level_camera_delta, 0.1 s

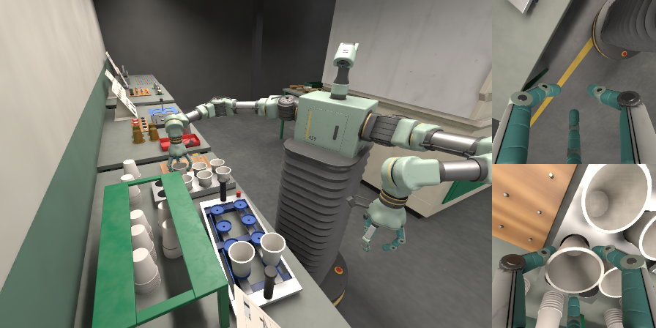R -325 602 1001, 0 100 0, 40 0 -91, 62, tips 0 -39 146, 34 20 146, -34 19 146. L 385 515 461, 0 100 0, -5 0 100, 48, tips 0 32 146, 27 -16 147, -28 -16 147. Base. Camera 708, 1 49 87, 100 -2 0

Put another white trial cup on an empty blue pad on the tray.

R503438496500500500485t500502500i498499500m503499500 L500500500500500500500t500500500i499499500m500500500 B500500500
